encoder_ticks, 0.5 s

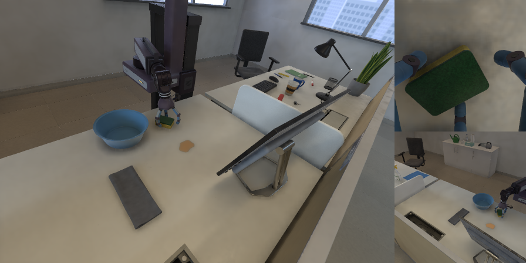R joints -71 4 9 6 -85 8, 176 458 29, -7 12 -99, 45 89 7, 95, tips 0 -56 147, 48 28 147, -48 28 147. Torso joints 543. Camera 688 1125 653, -59 -51 -63, -73 67 14
1236,4,9,2119,1081,2133,95,0,-56,147,48,28,147,-48,28,147,543

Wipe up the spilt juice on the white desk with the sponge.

1235,4,9,2130,1087,2140,89,0,-53,147,44,26,147,-45,26,147,541
